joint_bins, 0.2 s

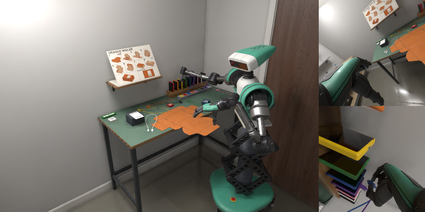R joints 56 57 -16 44 -19 -75 -5, 393 -834 1044, -71 -60 -38, 66 -75 -6, 2, tips 20 35 107, 18 59 107, 7 45 62, -11 43 56, -22 42 51. L joints 6 49 46 132 86 -95 -6, 370 342 1124, 24 -13 -96, -84 46 -27, 96, tips 15 12 123, 21 -106 124, 4 -106 125, -13 -107 122, -28 -104 102. Torso joints 268. Base. Camera 552 1536 1763, 6 -91 -42, -100 -5 -4

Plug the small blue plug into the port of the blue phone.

115 136 135 151 136 115 122 0 128 127 128 128 128 128 128 128 128 128 128 128 128 128 128 128 128 128 128 128 128 128 255 128 128 128 128 128 128 128 128 128 128 128 128 128 128 128 128 128 128 128
